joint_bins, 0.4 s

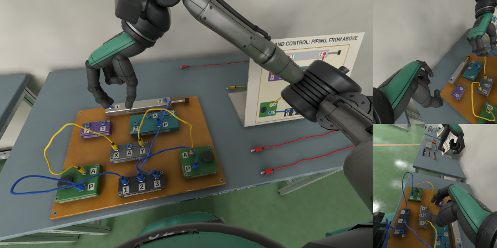R joints 73 25 -56 108 89 -79 11, 373 75 1069, -29 11 -95, 33 95 1, 30, tips 15 24 124, 23 69 126, 6 69 125, -10 40 66, -21 39 60. L joints 98 99 -75 117 119 -57 -14, 428 317 1134, 12 -28 -95, -82 51 -26, 25, tips 17 -19 107, 16 -74 107, 6 -44 74, -10 -40 66, -21 -39 60. Torso joints 271. Base. Head -11 49. Camera 117 -15 1315, 57 -13 -81, -20 -98 2

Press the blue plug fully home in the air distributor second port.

123 127 124 132 123 132 128 84 128 128 128 128 128 128 128 128 128 128 128 128 128 128 128 128 128 128 128 128 128 128 66 128 128 128 128 128 128 128 128 128 128 128 128 128 128 128 128 128 128 128 128 128
